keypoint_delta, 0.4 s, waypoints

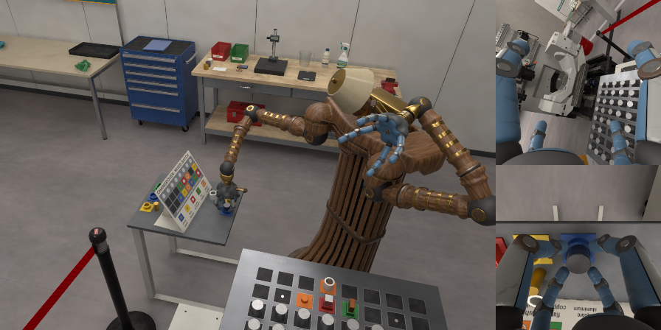R -75 1516 1577, 0 100 0, -84 0 -54, 56, tips 0 -37 179, 38 0 179, 0 38 179, -38 0 179. L 426 690 1014, -78 28 -56, -52 22 83, 195, tips 0 110 179, 110 0 179, 0 -110 179, -110 0 179. Base. Camera 2346, 2 61 79, 100 -3 0

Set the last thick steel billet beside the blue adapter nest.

R500500500473500482528501517t500510499i487500498m500488498r512500498 L500500500500500500500500500 B500500500
